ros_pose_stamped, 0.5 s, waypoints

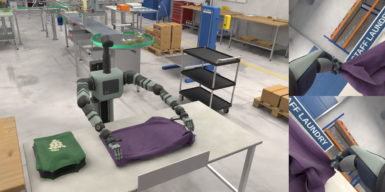R 787 -216 858, 66 -2 -75, 75 1 67, 0, tips 14 33 105, 18 43 106, 3 38 105, -10 38 102. L 816 309 925, 70 -8 -71, -68 19 -70, 0, tips 11 -44 103, 19 -48 107, 4 -31 101, -11 -38 102. Base. Camera 1994 -744 1925, -78 45 -43, 49 87 2
right_pose: {position: {x: 0.7873, y: -0.2157, z: 0.8583}, orientation: {x: 0.661, y: 0.661, z: 0.246, w: 0.257}}
right_gripper: {position: 0.0000}
right_thumb: {thumb_x: 0.0143, thumb_y: 0.0335, thumb_z: 0.1048}
right_index: {index_x: 0.0184, index_y: 0.0434, index_z: 0.1058}
right_middle: {middle_x: 0.0035, middle_y: 0.0381, middle_z: 0.1054}
right_ring: {ring_x: -0.0105, ring_y: 0.0381, ring_z: 0.1020}
left_pose: {position: {x: 0.8159, y: 0.3093, z: 0.9253}, orientation: {x: -0.575, y: 0.722, z: -0.272, w: 0.270}}
left_gripper: {position: 0.0000}
left_thumb: {thumb_x: 0.0114, thumb_y: -0.0443, thumb_z: 0.1030}
left_index: {index_x: 0.0188, index_y: -0.0475, index_z: 0.1069}
left_middle: {middle_x: 0.0043, middle_y: -0.0313, middle_z: 0.1010}
left_ring: {ring_x: -0.0107, ring_y: -0.0378, ring_z: 0.1023}
base: {forward: 0.0000, left: 0.0000, turn_left: 0.000}

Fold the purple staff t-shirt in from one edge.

right_pose: {position: {x: 0.7604, y: -0.2154, z: 0.8688}, orientation: {x: 0.682, y: 0.682, z: 0.181, w: 0.193}}
right_thumb: {thumb_x: 0.0171, thumb_y: 0.0643, thumb_z: 0.0881}
right_index: {index_x: 0.0155, index_y: 0.0242, index_z: 0.0963}
right_middle: {middle_x: 0.0047, middle_y: 0.0286, middle_z: 0.0997}
right_ring: {ring_x: -0.0104, ring_y: 0.0385, ring_z: 0.1019}
left_pose: {position: {x: 0.7821, y: 0.3110, z: 0.9377}, orientation: {x: -0.547, y: 0.765, z: -0.245, w: 0.235}}
left_thumb: {thumb_x: 0.0175, thumb_y: -0.0714, thumb_z: 0.0873}
left_index: {index_x: 0.0159, index_y: -0.0240, index_z: 0.0959}
left_middle: {middle_x: 0.0049, middle_y: -0.0293, middle_z: 0.1004}
left_ring: {ring_x: -0.0107, ring_y: -0.0384, ring_z: 0.1023}
base: {forward: 0.0001, left: 0.0000, turn_left: 0.000}
